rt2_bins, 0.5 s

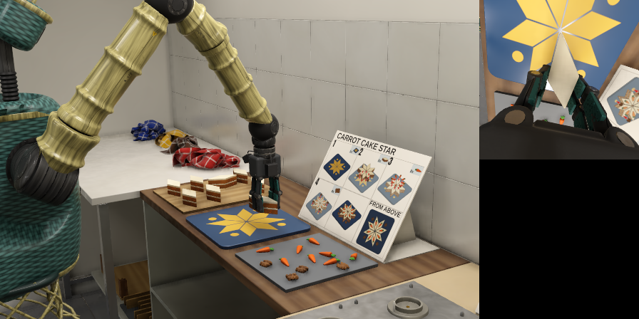R 679 -266 93, 0 0 -100, 100 -8 0, 42. Base. Camera -272 -1744 677, 49 84 -25, 86 -51 -4

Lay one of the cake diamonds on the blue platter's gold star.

0 129 129 105 128 128 128 161 128 128 128
